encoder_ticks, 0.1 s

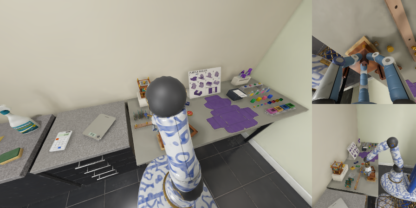R joints -30 20 -31 126 7 43 66, 396 -5 118, -9 -9 -99, 33 -94 6, 13, tips 0 -14 146, 13 8 147, -13 7 147. Torso joints 582. Base. Camera 18 129 759, 69 -19 -70, -27 -96 0
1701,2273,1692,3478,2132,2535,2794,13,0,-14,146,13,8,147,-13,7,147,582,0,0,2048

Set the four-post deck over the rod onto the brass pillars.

1700,2275,1692,3477,2132,2535,2795,15,0,-15,146,14,8,146,-13,7,147,582,0,0,2048
